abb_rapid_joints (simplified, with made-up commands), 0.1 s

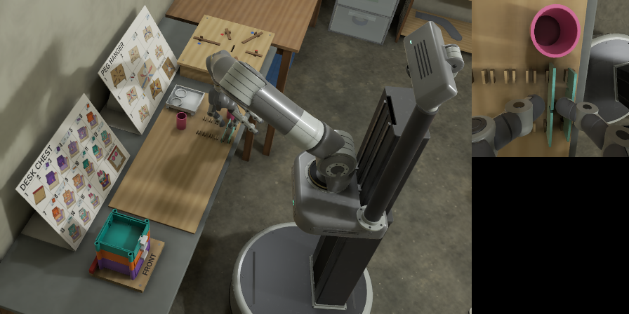R joints -1 50 -58 111 27 66 99, 386 -337 54, -15 4 -99, -95 27 16, 11, tips 0 -19 176, 30 125 157, 0 16 178, -30 124 157. Torso joints 711. Base. Camera 458 1107 1608, -6 -63 -77, -100 -3 9
MoveAbsJ [-1.1,49.9,-57.7,110.9,26.6,65.6,98.7], v10, fine, tool0;
g_MoveTo 11.5;
Set_thumb [0.0,-18.5,176.0];
Set_index [30.3,124.7,156.8];
Set_middle [0.0,16.3,178.1];
Set_ring [-30.3,124.5,157.0];
Set_torso [710.9];
Set_base [0.0,0.0,0.0];

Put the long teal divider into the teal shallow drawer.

MoveAbsJ [-0.9,50.3,-57.3,111.4,27.5,64.6,98.5], v50, fine, tool0;
g_MoveTo 11.6;
Set_thumb [0.0,-18.4,176.1];
Set_index [30.3,124.7,157.2];
Set_middle [0.0,16.0,178.4];
Set_ring [-30.3,124.1,157.6];
